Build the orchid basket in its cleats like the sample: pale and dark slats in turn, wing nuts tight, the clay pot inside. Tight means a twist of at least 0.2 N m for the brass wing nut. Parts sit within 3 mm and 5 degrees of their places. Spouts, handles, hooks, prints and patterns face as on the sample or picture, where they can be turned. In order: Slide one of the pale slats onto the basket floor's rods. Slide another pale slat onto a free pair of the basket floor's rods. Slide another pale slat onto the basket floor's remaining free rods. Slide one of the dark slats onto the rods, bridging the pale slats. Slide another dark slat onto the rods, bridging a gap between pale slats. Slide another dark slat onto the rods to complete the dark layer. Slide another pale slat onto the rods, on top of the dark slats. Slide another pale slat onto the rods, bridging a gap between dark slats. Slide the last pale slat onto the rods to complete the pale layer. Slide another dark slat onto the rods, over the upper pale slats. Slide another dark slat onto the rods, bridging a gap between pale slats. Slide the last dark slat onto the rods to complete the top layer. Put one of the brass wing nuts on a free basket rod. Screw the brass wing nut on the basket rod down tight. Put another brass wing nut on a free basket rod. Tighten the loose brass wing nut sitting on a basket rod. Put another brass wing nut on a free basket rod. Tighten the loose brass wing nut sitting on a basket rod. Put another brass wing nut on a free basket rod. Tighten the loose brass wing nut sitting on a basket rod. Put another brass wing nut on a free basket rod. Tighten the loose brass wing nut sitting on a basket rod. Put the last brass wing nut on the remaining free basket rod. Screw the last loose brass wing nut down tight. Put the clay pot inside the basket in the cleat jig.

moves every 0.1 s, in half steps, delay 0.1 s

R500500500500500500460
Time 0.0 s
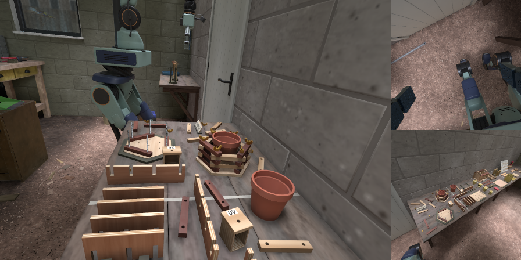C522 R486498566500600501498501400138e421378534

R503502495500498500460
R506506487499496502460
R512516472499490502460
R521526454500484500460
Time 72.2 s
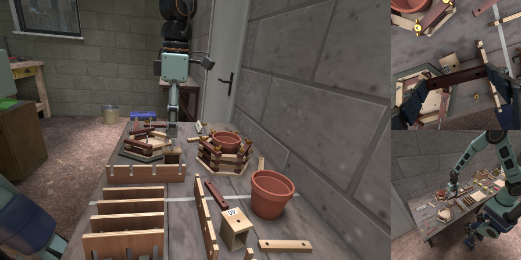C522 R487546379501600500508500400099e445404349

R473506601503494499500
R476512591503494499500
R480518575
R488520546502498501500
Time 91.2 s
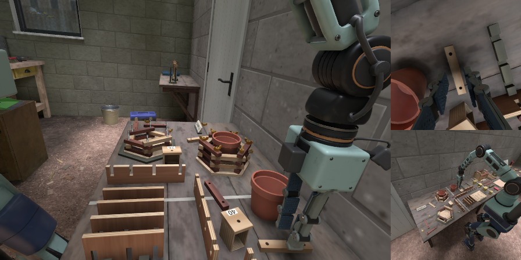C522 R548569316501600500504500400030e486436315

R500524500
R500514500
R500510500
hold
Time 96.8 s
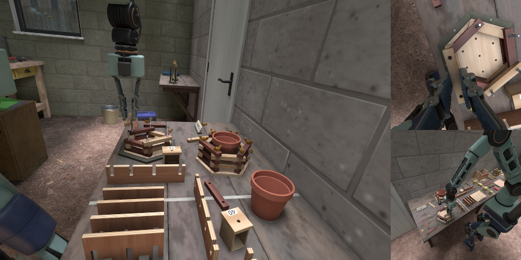C522 R448551403500600501599500515016e437406357

R500516500
R501512498
R500508500
R500506500
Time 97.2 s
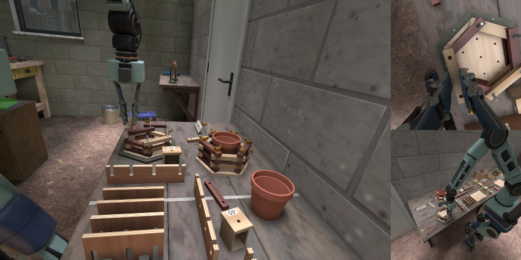C522 R449555403500600501599500515016e438408360

R500506500
hold
hold
hold
R500514500
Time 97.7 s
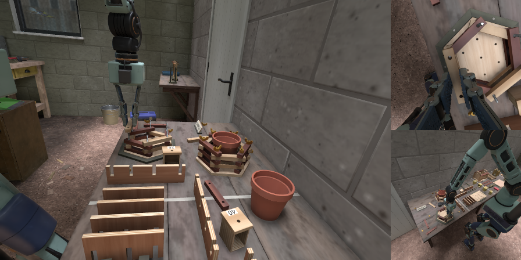C522 R449556403500600501599499514016e438409360

R500528500
R500532500
R500528500
R500520500500498500500
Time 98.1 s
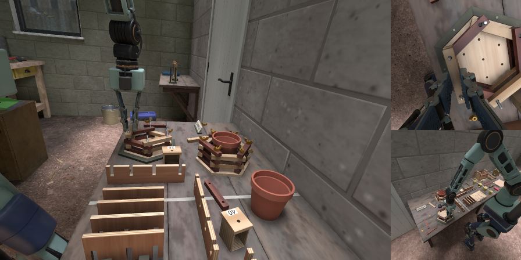C522 R449561403500600501599500514016e439412363

R500510500
R500504500
hold
hold
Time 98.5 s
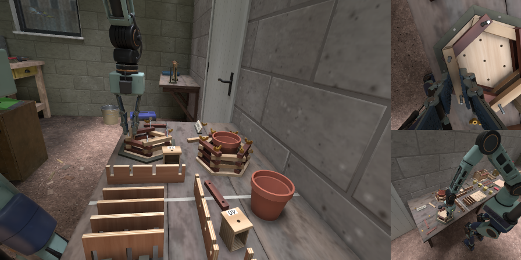C522 R449563403500600500599500515016e440414364

hold
R500500500500500500514
hold
hold
hold
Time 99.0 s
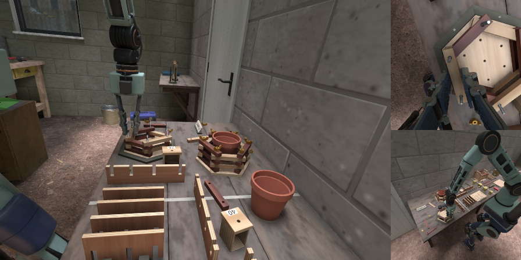C522 R449563403500600500599500515027e440414364

hold
hold
R500488500
R500476500
R500454500
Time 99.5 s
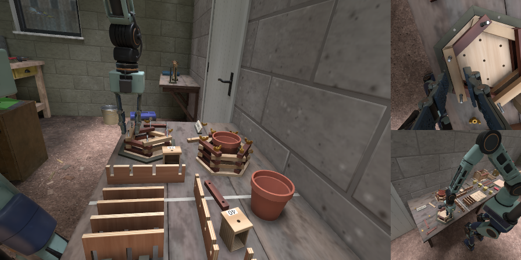C522 R449561403500600501599500515030e440414364

R505438503500504500500
R532434513500516500500
R561446523500528500500
R581466533499540502500
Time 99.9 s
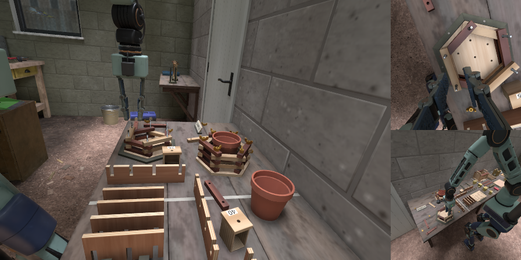C522 R453549405501600501600499507030e438406357

R587484535499550502500
R585494534500552500500
R581498533501552498500
R579500532501552498500
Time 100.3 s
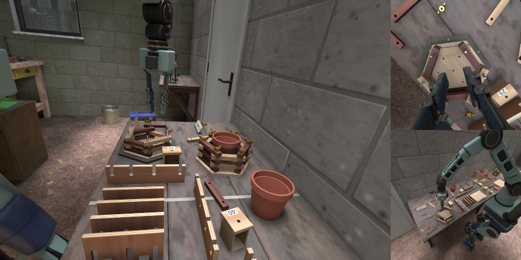C522 R471545412500600500596500472030e444410358

R579500532500552500500
R579502532500552500500
R579504532501552498500
R577510531501552498500
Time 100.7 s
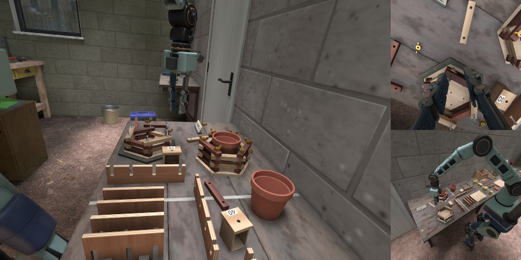C522 R488545419500600500578500437030e449419362

R577520531501552498500
R574540529501546498500
R568556528501538498500
R543568517501522498500
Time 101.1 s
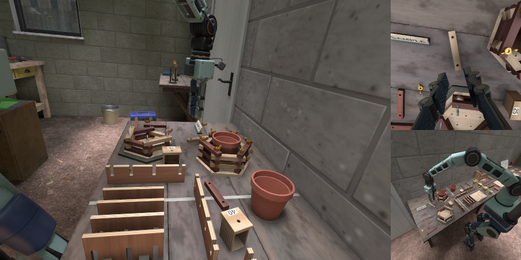C522 R504551426500600500550500413030e455434367

R518570509
R503552502
R502530501
R500514500
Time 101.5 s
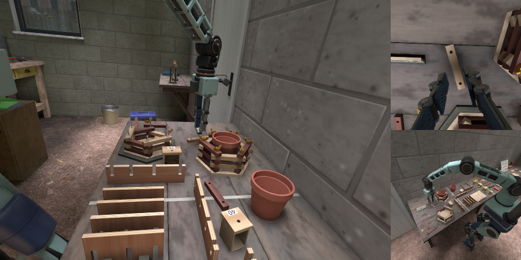C522 R508564428500600500545500410030e459448370

hold
hold
hold
R499510502
R500522500
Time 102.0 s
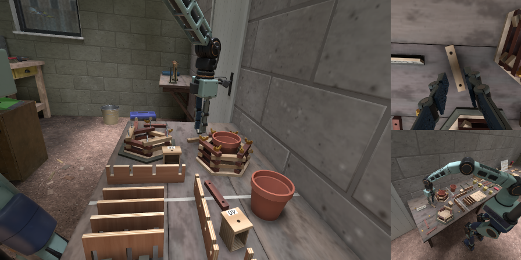C522 R508565428501600501545500411030e459449370

R500534500
R500536500
R500530500
R500522500
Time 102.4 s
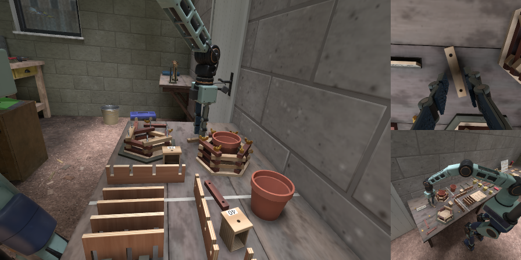C522 R508571428501600501545500411030e459454371

R500516500
R500510500
hold
hold
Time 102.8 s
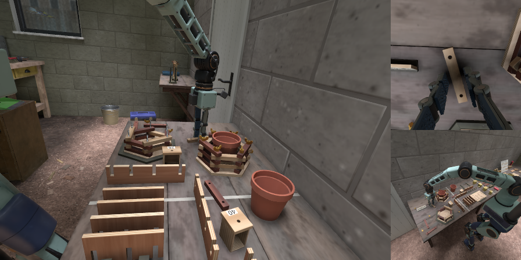C522 R508575428501600501545500411030e460457371

R500500500500500500479
hold
hold
hold
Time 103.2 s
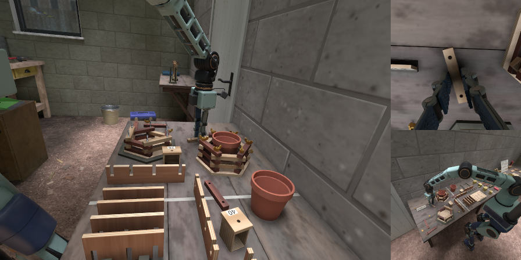C522 R508575428501600501545500411016e460457371

hold
hold
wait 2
R500490500
R500476500
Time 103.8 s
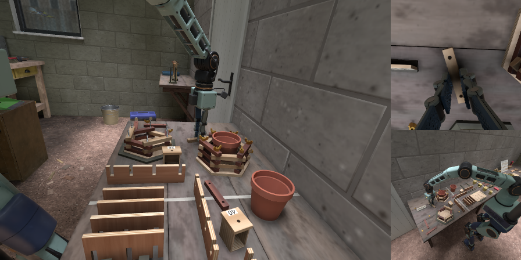C522 R508575428501600501545500411016e460457371

R502456501
R500438500
R500418500
R496404500
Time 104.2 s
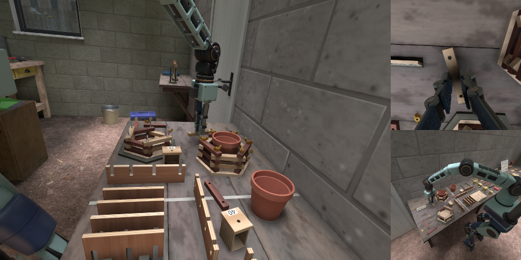C522 R508564428501600501545501411016e458446370

R477408495499510502500
R454424490499520502500
R430450487498534499500
R416476483497546501500e436436505
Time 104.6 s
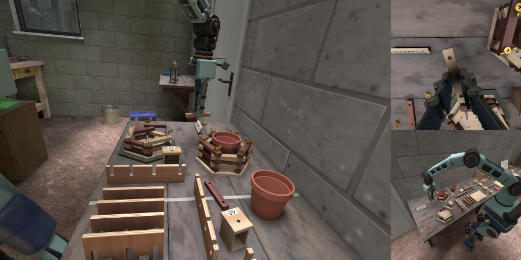C522 R503547427500600501538501408016e454433368

R412494483499552502500e436448508
R419498483499550502500
R421502484499550502500
R424508486500550500500
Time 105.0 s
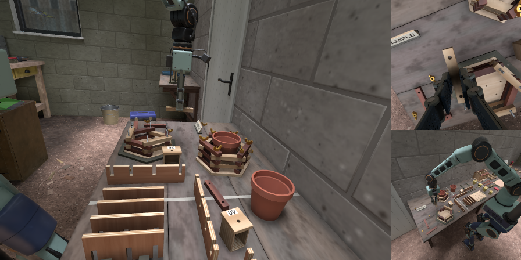C522 R485544423501600501503501400016e441421369

R435514488500544500500
R445518490499536502500
R468518494499524502500
R485518498499514502500
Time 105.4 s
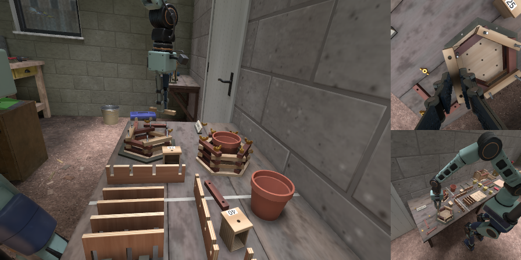C522 R471547421501600501471501404016e431416370

R494512499500506500500
hold
hold
R500500500500500500500
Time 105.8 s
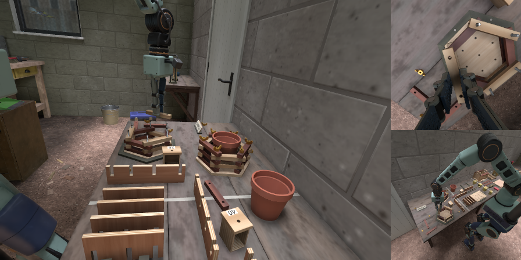C522 R469549420500600501464501407016e430417371

hold
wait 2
R500510500
R500520500
R502522501
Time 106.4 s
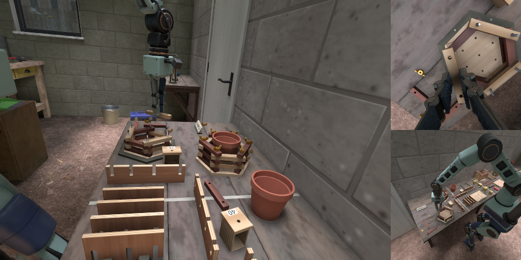C522 R469550420500600501464501407016e430418372

R502516501
R500512500
R500508500
R500508500
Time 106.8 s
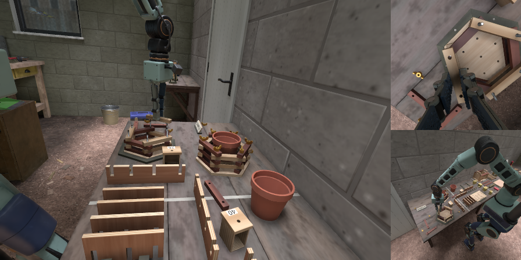C522 R469554420500600501464501407016e431420373

R500506500
hold
hold
R500514500
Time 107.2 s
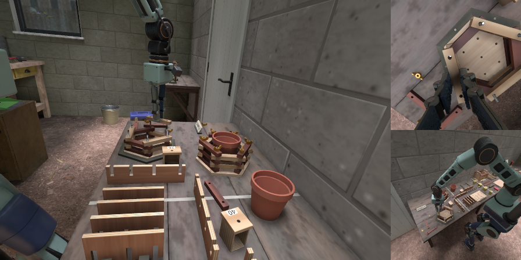C522 R469555420500600501464501407016e431421373

R500528500
R500532500
R500528500
R500520500
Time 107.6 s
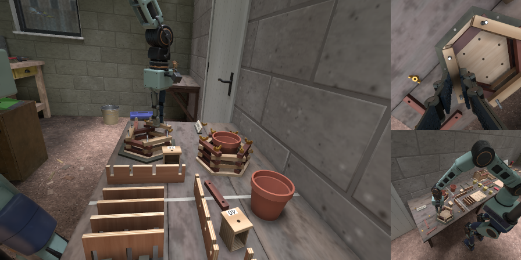C522 R469561420500600501464501407016e432424375

R500510500
hold
hold
hold
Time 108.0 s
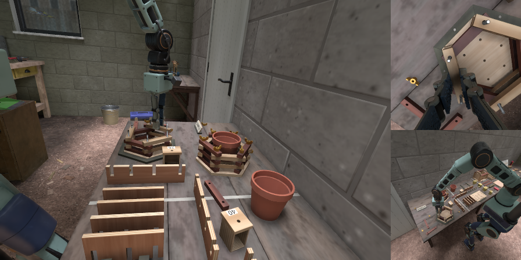C522 R469563420501600501464501407016e433426376

R500500500500500500514
hold
hold
hold
hold
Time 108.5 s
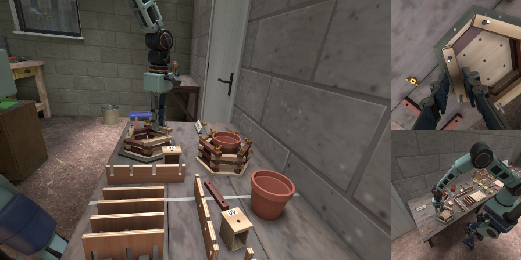C522 R469563420501600501464501407030e433426376

hold
R500490500
R500478500
R500458500
R499440506
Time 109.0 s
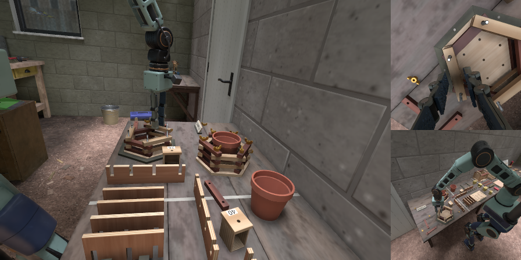C522 R469561420501600501464501407030e432424375

R493434526500492500500
R486440553500480500500
R478460578498470499500
R473482594497462501500
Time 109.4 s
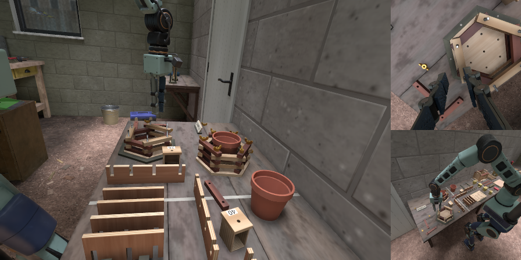C522 R468547426501600501470502404030e429418372

R472504598499456502500
R474518595500456500500
R477542580503464499500
R480564563503472499500
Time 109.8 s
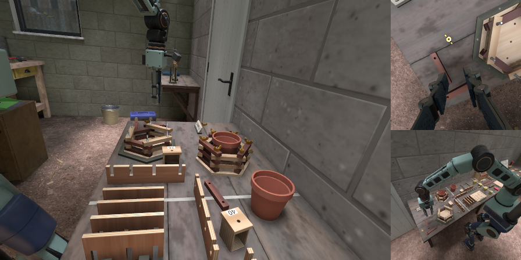C522 R462546446500600500501500400030e428430380

R491574537503484499500
R498570515
R501550503
R501530498
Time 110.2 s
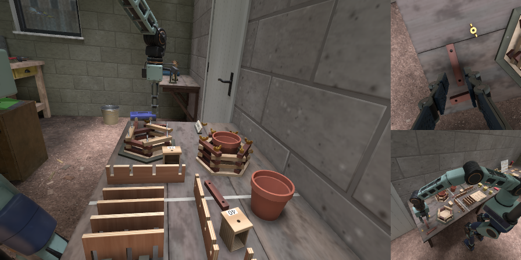C522 R459561455501600500515500401030e429446385

R502512501
R500504500500500500500
R500500500
hold
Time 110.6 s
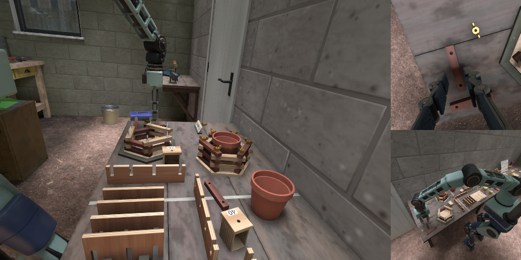C522 R459565455500600501514501401030e429448386

R500502500
R500510500
R500522500
R500532500
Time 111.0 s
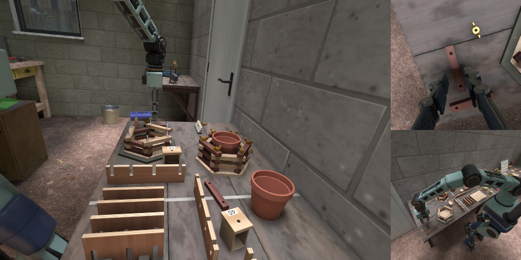C522 R459566455501600501514501401030e429449386

R500536500
R500530500
R500522500
R500516500
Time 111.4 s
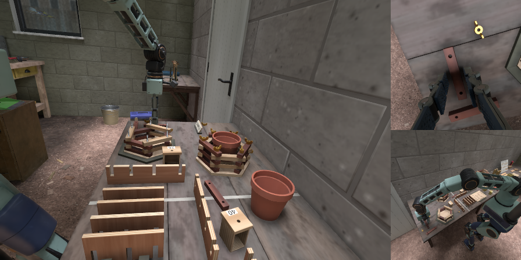C522 R459573455500600501514500401030e430454387

R500510500
hold
hold
hold
R500500500500500500479
